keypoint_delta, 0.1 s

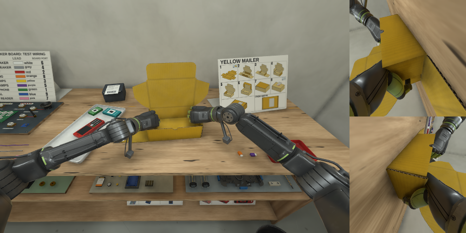R 106 436 532, -1 60 80, -100 6 -6, 9, tips 13 33 124, 21 57 124, 4 57 127, -13 56 121, -28 55 109. L -117 430 509, -16 45 88, -98 0 -18, 0, tips 16 -37 106, 19 -51 108, 7 -45 63, -10 -43 56, -22 -42 51. Base. Head 0 39. Camera 473, 0 63 78, 100 0 0

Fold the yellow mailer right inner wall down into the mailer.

R504505499492493505501492505t500502500i500499500m500499500r500500500l500500500 L498509500494499500503500501t505478485i505519484r500501500l500500500 B500500500 E501501
